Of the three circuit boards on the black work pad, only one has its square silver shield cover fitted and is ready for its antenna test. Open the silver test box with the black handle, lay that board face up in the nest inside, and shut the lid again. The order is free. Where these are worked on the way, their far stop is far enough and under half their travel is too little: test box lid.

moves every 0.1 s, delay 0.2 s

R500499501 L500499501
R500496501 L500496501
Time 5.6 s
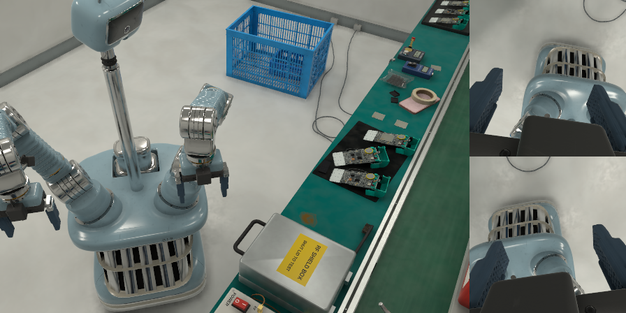C544 R384704398500600500402500479094e349677462 L483697419500600500402500479094e486678489

R500489501e500491499 L500489501e500491499
R500481501e500482500 L499481501e500482500
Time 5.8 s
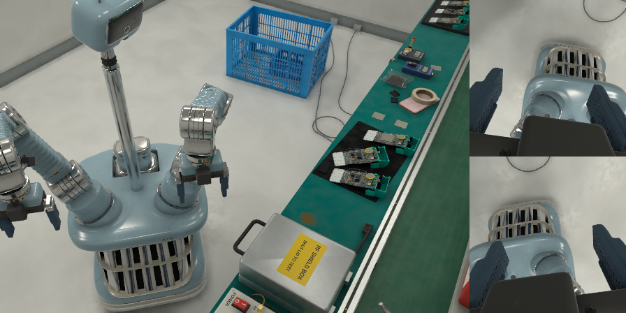C544 R384704398500600500402500479094e349677462 L483697420500600501402500479094e486678489

R500474501e501477499 L500474501e500477499
R500472501e502478498 L500472501e499478496
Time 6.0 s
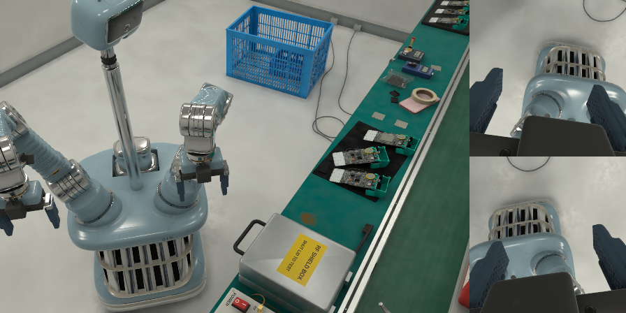C544 R384702398500600500402500479094e349676462 L483694420500600501402500479094e486677488

R499473500e502478498 L500473500e499478497
R500476501e501478499 L499476500e499478498
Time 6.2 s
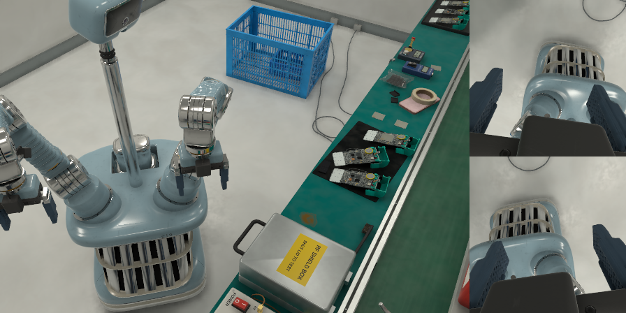C544 R384695398500600500402500479094e349669462 L483687420500600501402500479094e486670488

R500477501e500478499 L500477501e500478499
R500479501e499478500 L500479501e501478501
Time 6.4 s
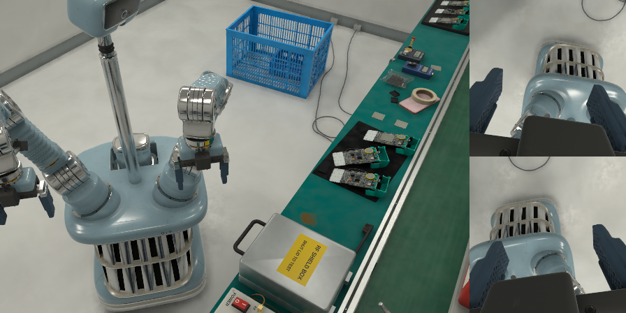C544 R384690398500600500402500479094e349665462 L483683419500600501402500479094e486665488

R500484501e498479502 L500484501e502478504
R500492501
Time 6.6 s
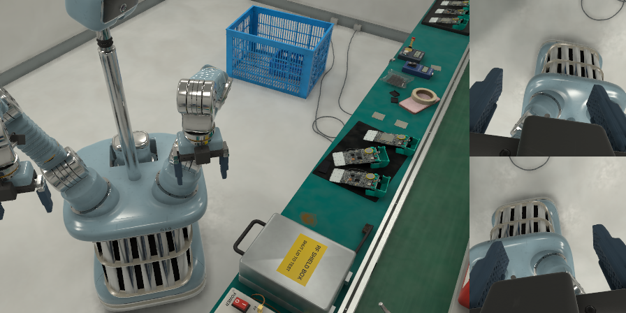C544 R384686398500600500402500479094e349660462 L483678419500600501402500479094e486660488

hold
hold
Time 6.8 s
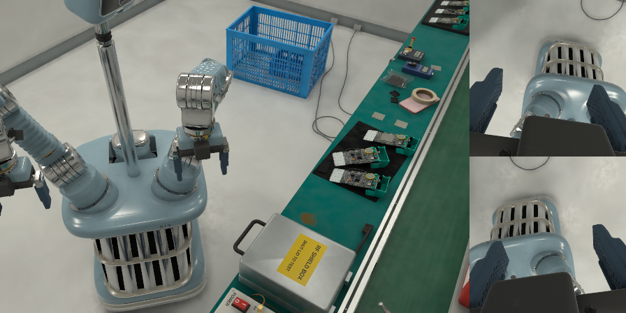C544 R384684398500600500402500479094e349657462 L483677419500600501402500479094e486657489

hold
hold
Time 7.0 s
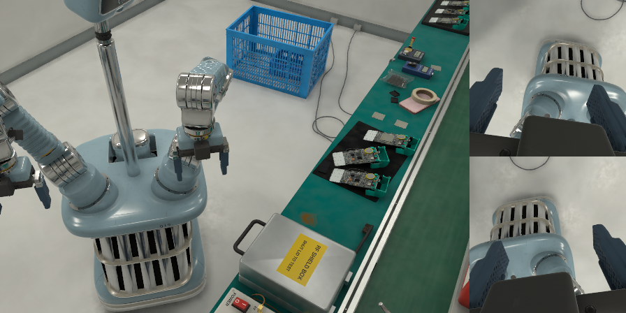C544 R384684398500600500402500479094e349657462 L483677419500600501402500479094e486657489

L503501500497504497500
L506505499495508493460
L508507499493512490460
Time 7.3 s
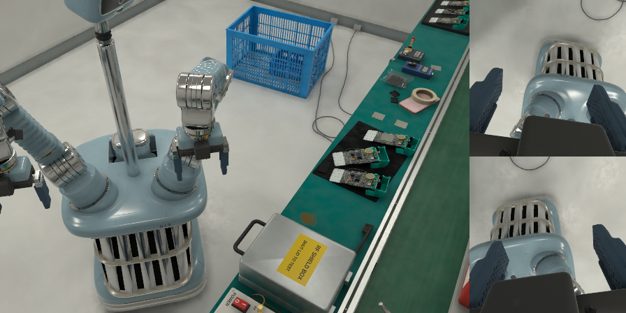C544 R384684398500600500402500479094e349657462 L483677419500600500402500479094e487657490

L509509499492513489460
L510509499492514489460
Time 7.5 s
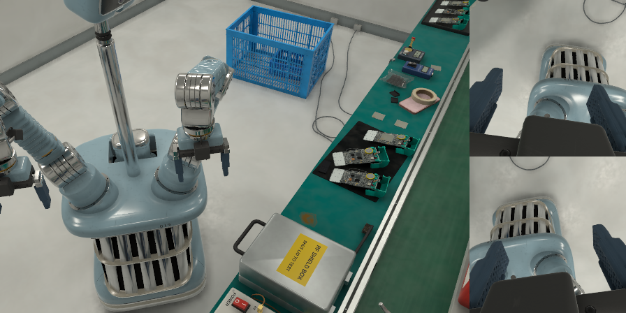C544 R384684398500600500402500479094e349657462 L484678419504600497401504484092e487657491

L511508498492514489465
L510508498492514489500
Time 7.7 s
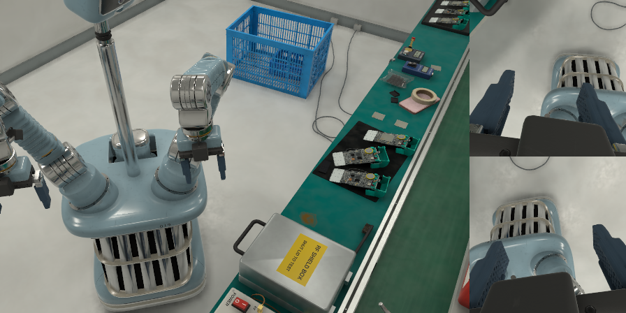C544 R384684398500600500402500479094e349657462 L486681419513599489401513495055e488656498

L509508498491514488500
L508508498491514488500
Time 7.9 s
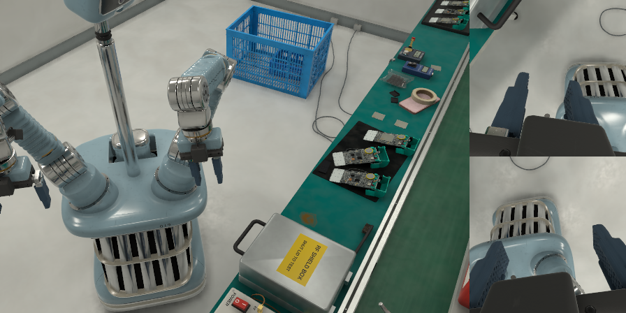C544 R384684398500600500402500479094e349657462 L488683418518597484402519502034e489656500

L508508498492514488500
L509507498492514489500
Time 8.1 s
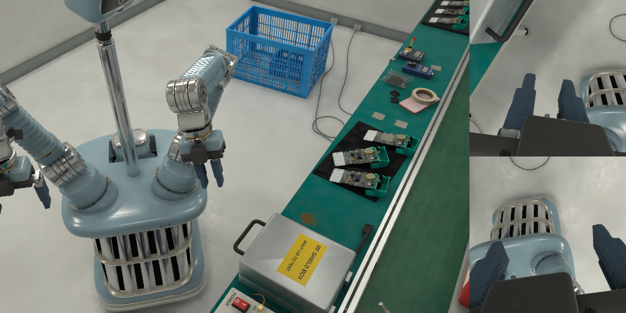C544 R384684398500600500402500479094e349657462 L490685417524594477404527510028e490656505

L509507497492514489500
L508507497492514489500
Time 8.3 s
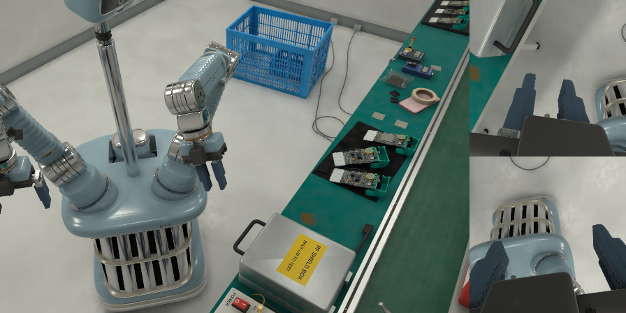C544 R384684398500600500402500479094e349657462 L492687417530589467410538520028e491657513

L508508497491514488500
L508508498491514489500
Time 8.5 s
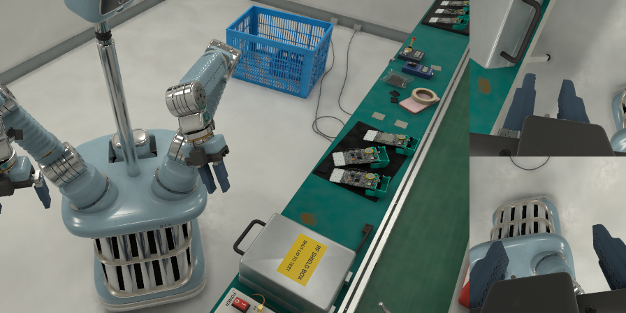C544 R384684398500600500402500479094e349657462 L494689416533584458416547527028e492657517

L507508498492514489500
L506506498493513490500
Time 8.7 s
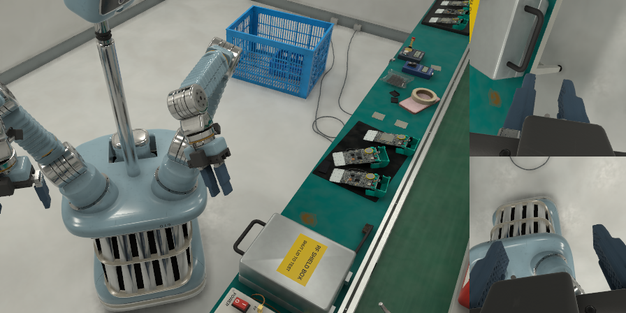C544 R384684398500600500402500479094e349657462 L496691415536579450423555532028e493658523

L505505498493511491500
L504503499495508493500
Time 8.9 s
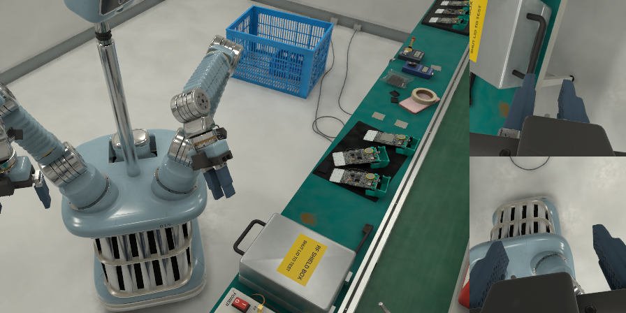C544 R384684398500600500402500479094e349657462 L497693414536574444429561535028e494659525

L502502500497506496500
L501500501498503498500
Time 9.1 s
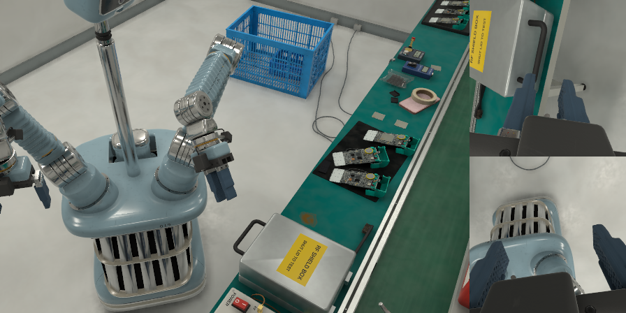C544 R384684398500600500402500479094e349657462 L498694414536569437436567537028e494660528

hold
hold
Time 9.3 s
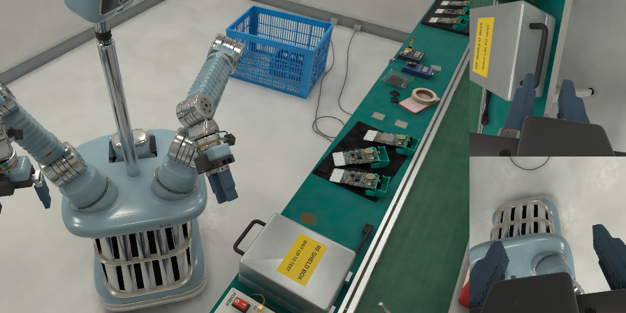C544 R384684398500600500402500479094e349657462 L499695414535566434441570539028e495661531

hold
hold
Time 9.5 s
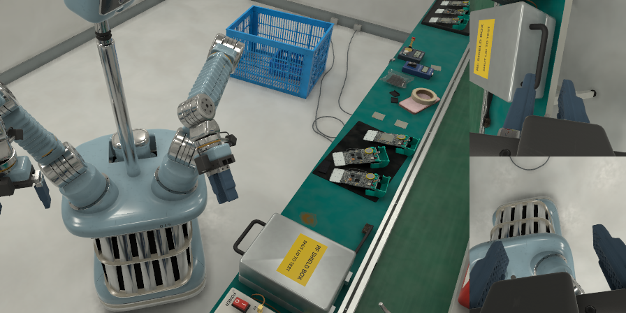C544 R384684398500600500402500479094e349657462 L499695414535566433441571538028e495661531

hold
L500497501
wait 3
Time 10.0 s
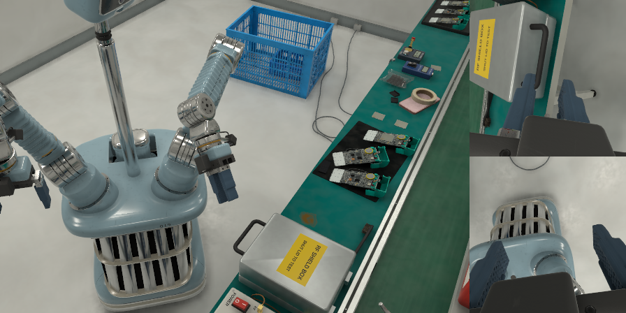C544 R384684398500600500402500479094e349657462 L499695414535566433441571538028e495661531

L506505492
L512512482
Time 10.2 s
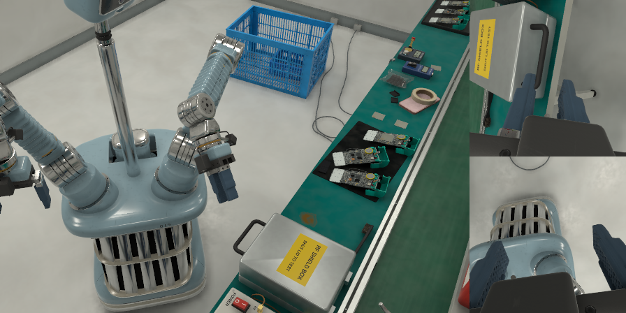C544 R384684398500600500402500479094e349657462 L499695414535566433441571538028e495661531

L515517476500499500500
L514518476
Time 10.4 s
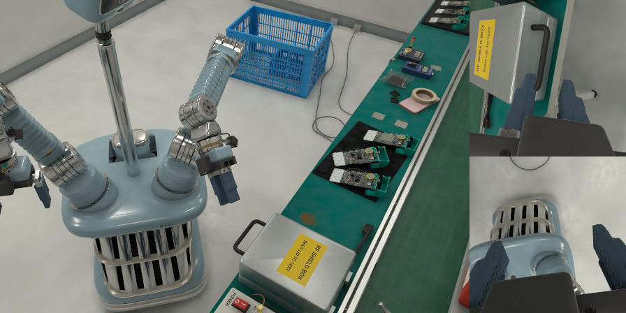C544 R384684398500600500402500479094e349657462 L502697410536566434441571538028e494660528

L513517479
L510514483500500500500
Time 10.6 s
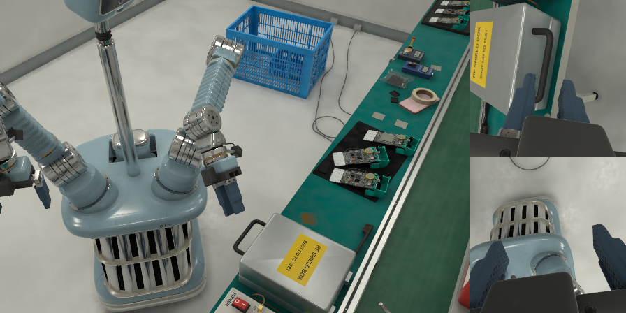C544 R384684398500600500402500479094e349657462 L505701405536566434440571538028e494659523

L508511487
L505509489
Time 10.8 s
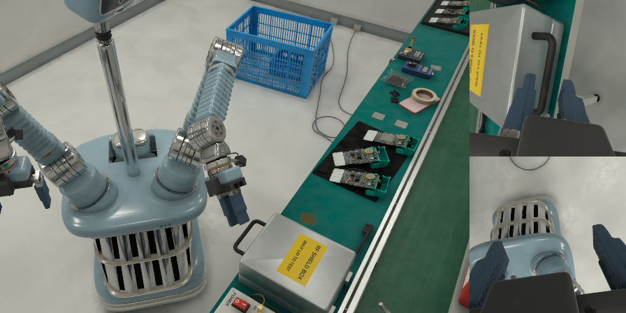C544 R384684398500600500402500479094e349657462 L507704402536566434440571538028e494658521

L504508491
L504507493
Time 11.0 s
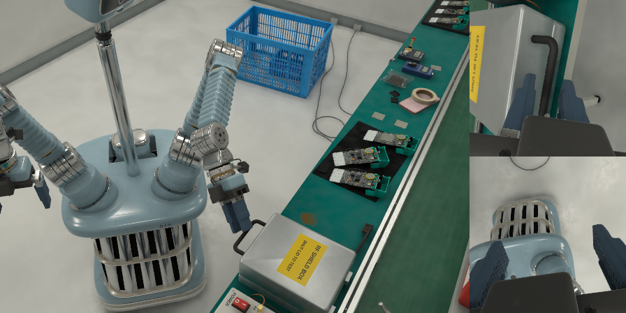C544 R384684398500600500402500479094e349657462 L508707399536566434440571538028e493658516

hold
hold
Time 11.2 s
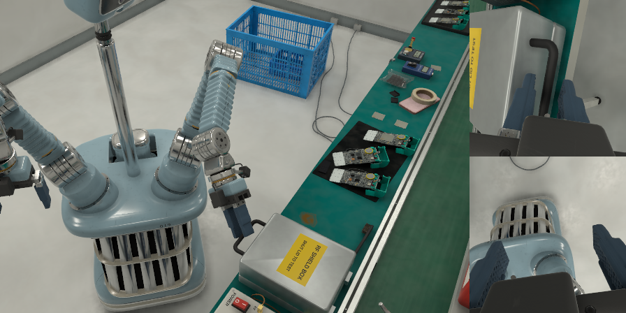C544 R384684398500600500402500479094e349657462 L509709397536566434440571538028e493657515

hold
L500499501500500500472
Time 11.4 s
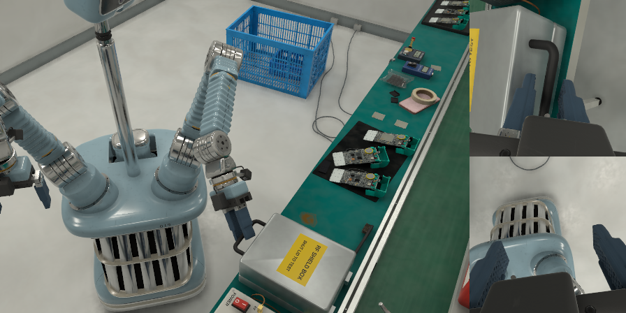C544 R384684398500600500402500479094e349657462 L509709397536566434440571538028e493657514

hold
hold
hold
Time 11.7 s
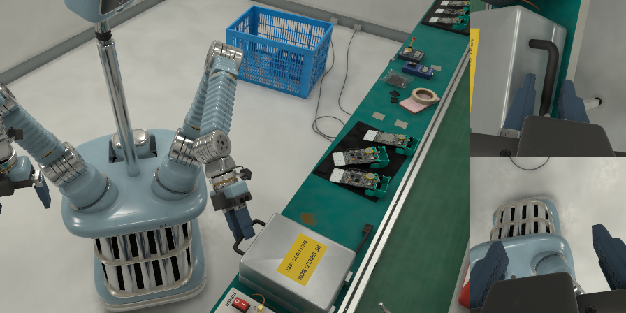C544 R384684398500600500402500479094e349657462 L509709397536566434440571538027e493657514

hold
hold
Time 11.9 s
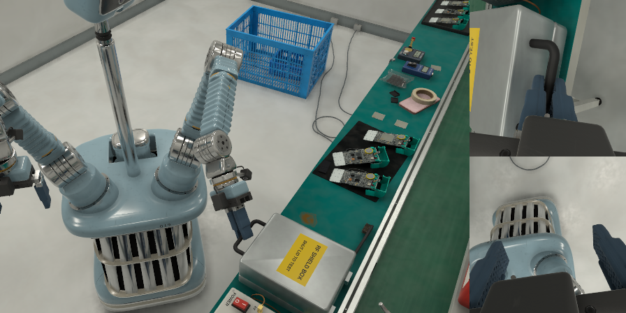C544 R384684398500600500402500479094e349657462 L510709397536566434440571538010e493657514

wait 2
L503481499498500497500
L507462496496500494500
L514445491494500491500
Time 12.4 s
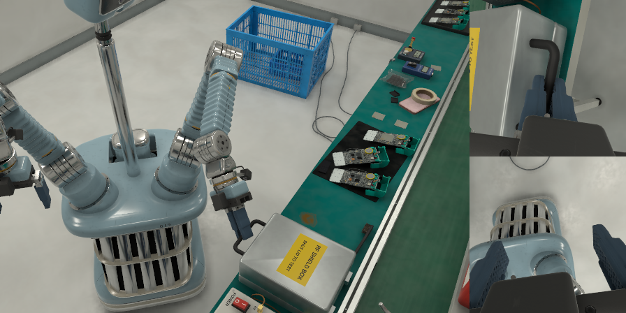C544 R384684398500600500402500479094e349657462 L510709397536566434440571538010e493657514

L520441487494501490500
L526442483493501489500
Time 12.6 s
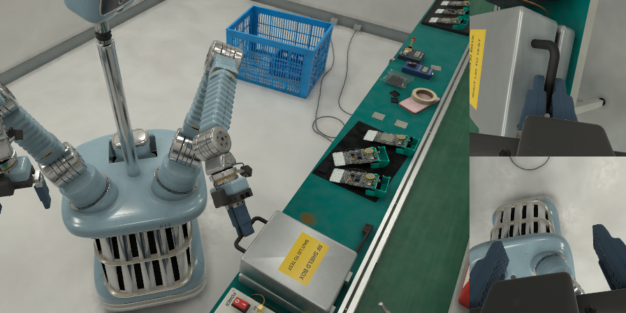C544 R384684398500600500402500479094e349657462 L511700396539563433443574536010e493657515

L531444480492501489500
L534448478492500489500
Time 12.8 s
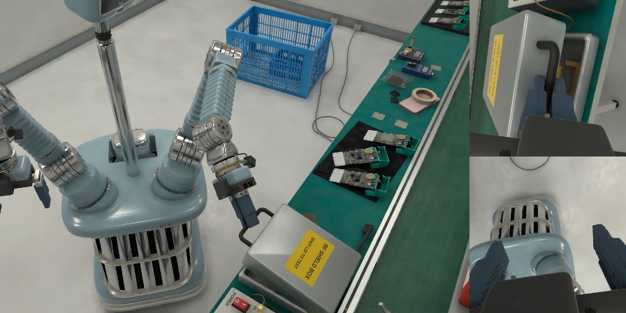C544 R384684398500600500402500479094e349657462 L515689393543558430448578533009e493657513

L537452477493500489500
L540457475492500489500
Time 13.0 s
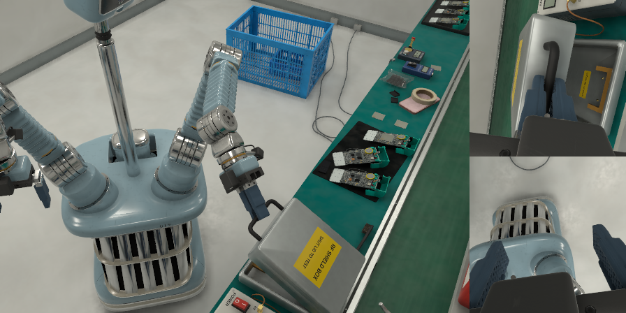C544 R384684398500600500402500479094e349657462 L521678389546551428454583530010e493657510

L543461473492500489500
L546465471492499489500
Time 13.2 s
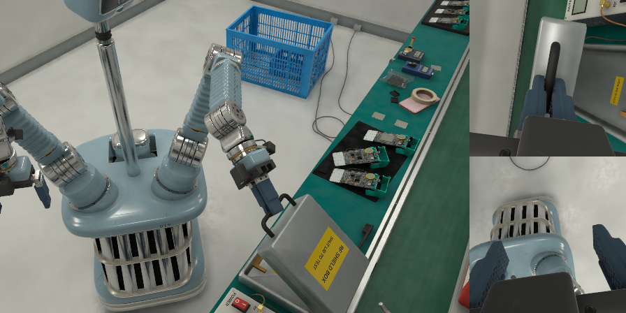C544 R384684398500600500402500479094e349657462 L528669385549545426459587526009e493657505

L548468469492499489500
L549475468492499489500
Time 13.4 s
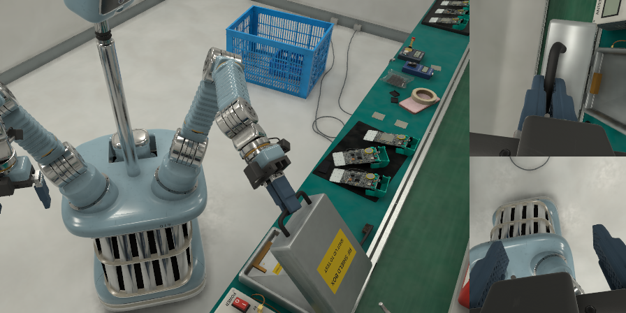C544 R384684398500600500402500479094e349657462 L537662379551538423466591523010e493658499

L550480467492499489500
L549486469493498490500
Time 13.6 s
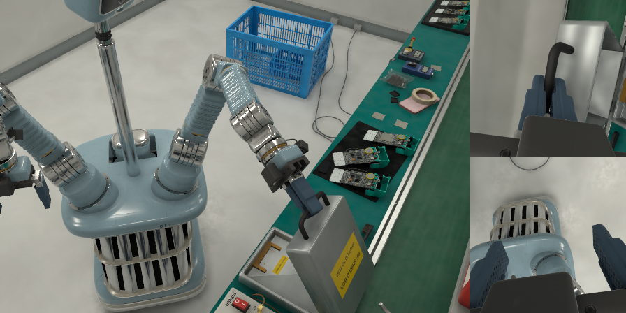C544 R384684398500600500402500479094e349657462 L546657373554531422472594519009e494659491

L546491471493498491500
L540495476494499492500
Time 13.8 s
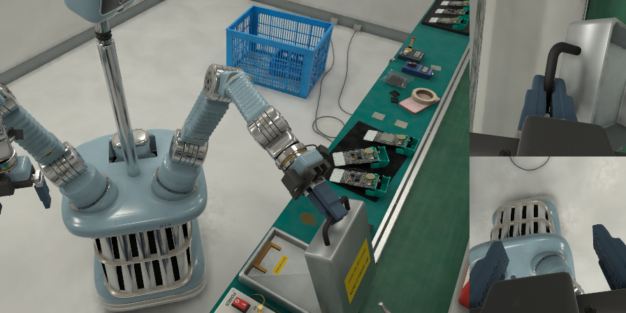C544 R384684398500600500402500479094e349657462 L556654366556524420479597515010e496663482

L532498481494499494500
L525499486495499495500
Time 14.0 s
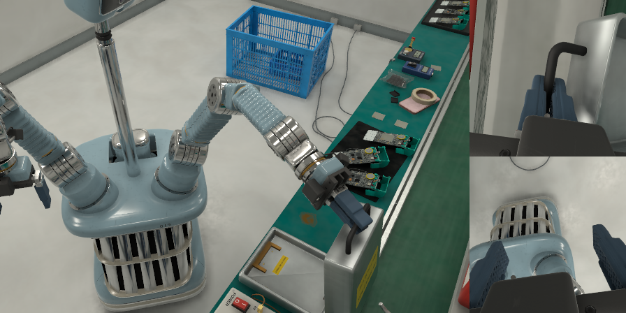C544 R384684398500600500402500479094e349657462 L566653361557518420485598511010e500667475

L519499489
L512498494498499499500
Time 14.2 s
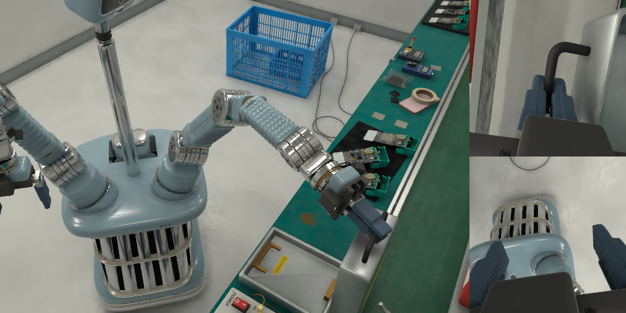C544 R384684398500600500402500479094e349657462 L571653357558513419489599508010e502671470

L505497498498499499516
L501496501
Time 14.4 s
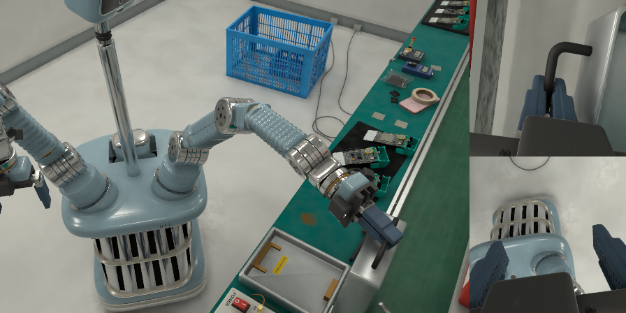C544 R384684398500600500402500479094e349657462 L575654355558511419491599507010e504674467

R499499501
hold
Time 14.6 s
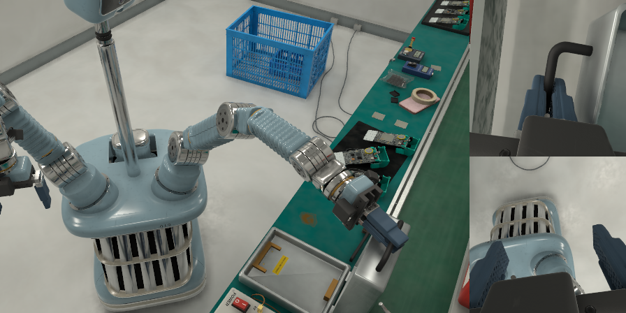C544 R384684398500600500402500479094e349657462 L576653354558510419491599506021e504674467

hold
hold
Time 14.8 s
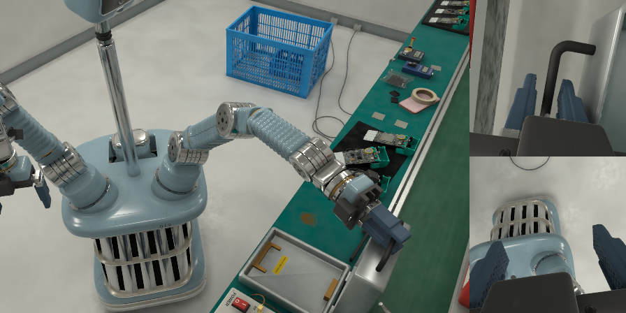C544 R384684398500600500402500479094e349657462 L576653354558510419491599506026e504674467

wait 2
L498498501
hold
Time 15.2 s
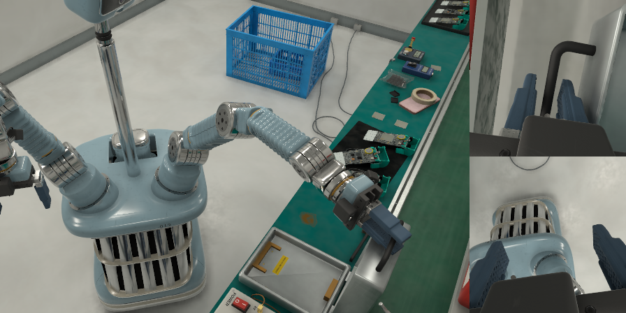C544 R384684398500600500402500479094e349657462 L576653354559510420491599506026e504674467

hold
hold
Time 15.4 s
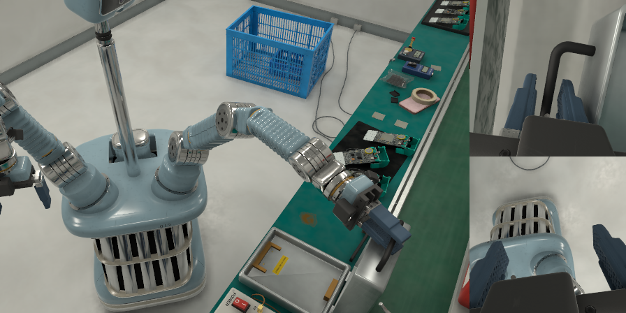C544 R384684398500600500402500479094e349657462 L575653354559510419491599506026e504674467

L489496514
L479494528
L474493542499499501500
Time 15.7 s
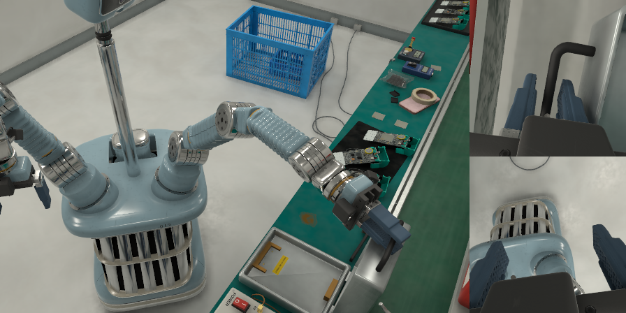C544 R384684398500600500402500479094e349657462 L575653354559510420491599506026e503672470

L478499547499497504500
L490506551498494508500
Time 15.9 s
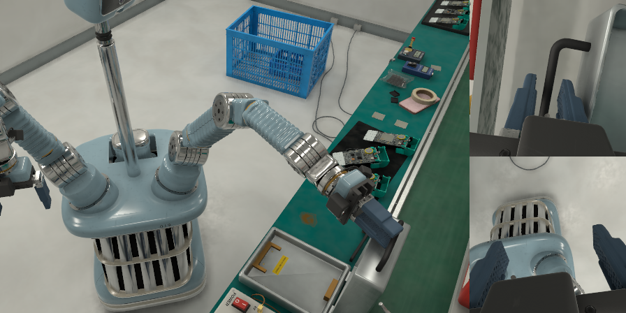C544 R384684398500600500402500479094e349657463 L570652362559509420492600505026e498664480

L502511554497491512500
L512514552497489514500
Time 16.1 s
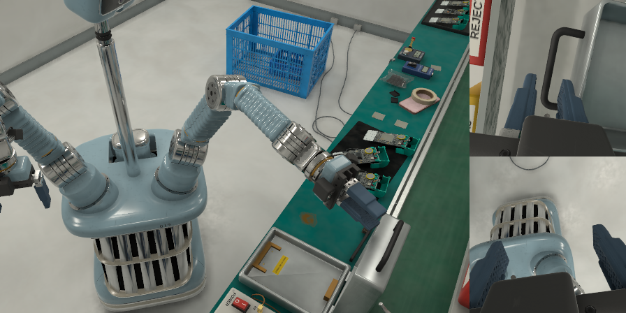C544 R384684398500600500402500479094e349657462 L566652371560510421488599503026e495660491

L517515550496489515540
L520516548496488515540
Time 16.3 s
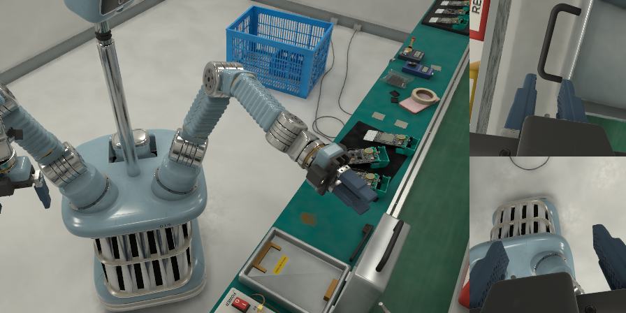C544 R384684398500600500402500479094e349657462 L568655382565513425479598500026e495658499

L520517548496488515540
L519517548496488515529
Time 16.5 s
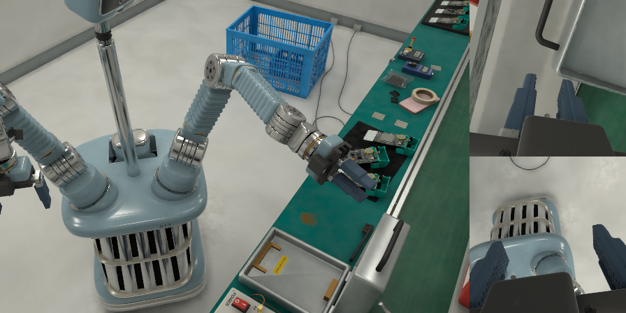C544 R384684398500600500402500479094e349657462 L571658392569518429469595495040e496658506

L519515548495488515500
L519516548495488515500
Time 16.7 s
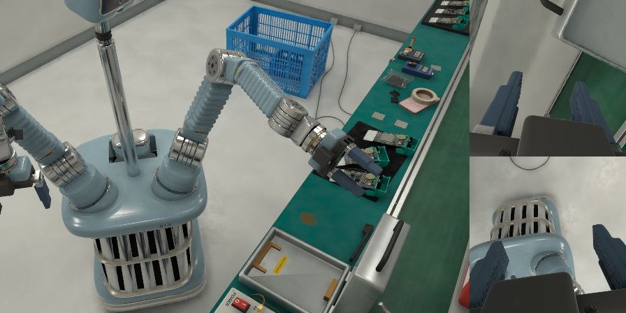C544 R384684398500600500402500479094e349657462 L576662402572523435460591489069e496659512

L518517547496489515500
L518517547496489515500
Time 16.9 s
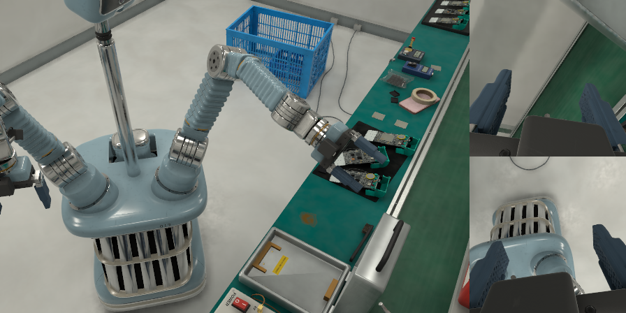C544 R384684398500600500402500479094e349657462 L580665412575528440452586481076e497659517

L517517547496488515500
L517518547496488515500e503506520
